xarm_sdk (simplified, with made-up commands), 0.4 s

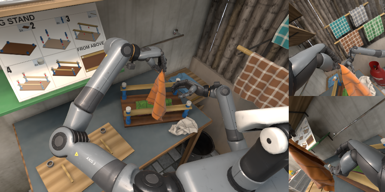R 568 -89 1060, -18 96 -21, 98 19 5, 45, tips 17 16 123, 26 77 125, 6 77 125, -15 77 121. L 539 32 1243, -6 -49 -87, -20 86 -47, 0, tips 14 -43 124, 24 -54 126, 6 -50 126, -13 -48 121. Base. Camera -51 303 1730, 66 -23 -71, -27 -96 7
right.set_servo_cartesian([567.9, -88.6, 1060.4, 166.6, -77.3, 114.3])
right.set_gripper_position(395)
right.move_thumb(16.8, 16.1, 123.4)
right.move_index(26.3, 77.3, 124.8)
right.move_middle(5.6, 77.1, 124.7)
right.move_ring(-15.3, 76.9, 120.7)
left.set_servo_cartesian([539.2, 32.4, 1243.3, -151.4, -8.9, -171.6])
left.set_gripper_position(0)
left.move_thumb(14.4, -42.6, 123.9)
left.move_index(24.1, -54.3, 125.5)
left.move_middle(5.6, -50.4, 125.8)
left.move_ring(-12.6, -47.6, 120.7)
base.move(0.0, 0.0, 0.0)

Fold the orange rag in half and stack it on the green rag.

right.set_servo_cartesian([569.3, -82.1, 1062.7, 166.9, -77.8, 114.9])
right.move_thumb(16.7, 16.2, 123.4)
right.move_index(26.2, 77.9, 124.8)
right.move_ring(-15.5, 77.0, 120.7)
left.set_servo_cartesian([537.5, 32.9, 1242.8, -151.8, -8.7, -179.0])
left.move_thumb(21.4, -74.2, 108.7)
left.move_index(22.9, -34.4, 116.9)
left.move_middle(5.6, -38.0, 120.0)
left.move_ring(-13.0, -48.1, 121.2)
